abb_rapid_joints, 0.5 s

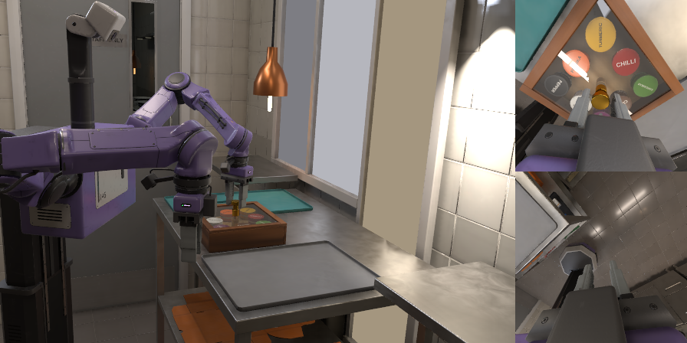R joints 151 66 39 108 -32 -111 64, 453 -354 196, 0 0 -100, 6 -100 0, 32. L joints 157 48 19 122 -39 -75 127, 422 275 112, 0 0 -100, 91 -42 0, 40. Torso joints 767. Base. Camera 695 -1203 561, -13 97 -22, 99 15 4
T_ROB_R: MoveAbsJ [151.4,66.4,38.9,108.1,-32.1,-111.0,64.0], vmax, fine, tool0;
T_ROB_R: g_MoveTo 32.1;
T_ROB_L: MoveAbsJ [157.4,48.3,19.1,122.4,-39.3,-74.8,126.9], vmax, fine, tool0;
T_ROB_L: g_MoveTo 40.4;
Set_torso [766.7];
Set_base [0.0,0.0,0.0];

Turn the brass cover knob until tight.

T_ROB_R: MoveAbsJ [151.6,66.4,38.9,108.1,-31.9,-111.2,64.1], vmax, fine, tool0;
T_ROB_L: MoveAbsJ [153.3,54.9,25.4,122.4,-42.3,-82.0,97.4], vmax, fine, tool0;
T_ROB_L: g_MoveTo 21.4;
